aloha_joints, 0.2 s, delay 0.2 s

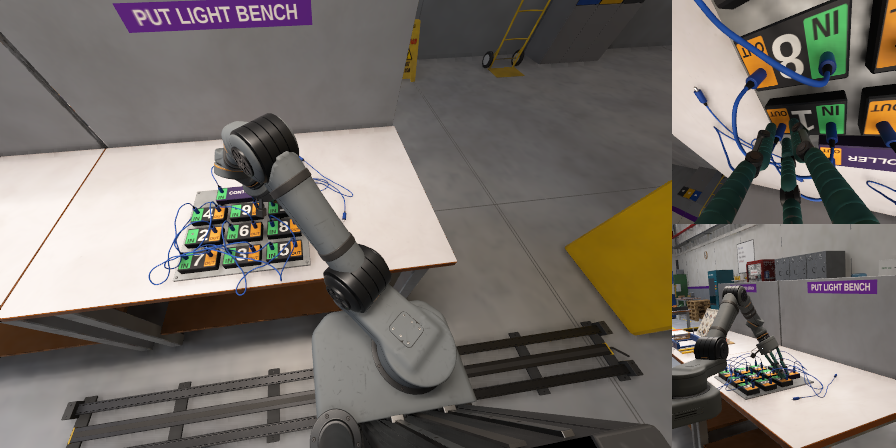R joints -36 -3 42 94 -53 58 21, 593 247 51, 31 -35 -89, -40 80 -45, 24. Torso joints 694. Base. Head -8 55. Camera 13 160 709, 57 -8 -82, -14 -99 0
[-0.630, -0.056, 0.725, 1.640, -0.925, 1.017, 0.371, 0.19, 0.694, 0.000, 0.000, 0.000, -0.140, 0.960]

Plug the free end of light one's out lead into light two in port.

[-0.632, -0.060, 0.679, 1.646, -0.912, 1.043, 0.345, 0.23, 0.694, 0.000, 0.000, 0.000, -0.142, 0.960]
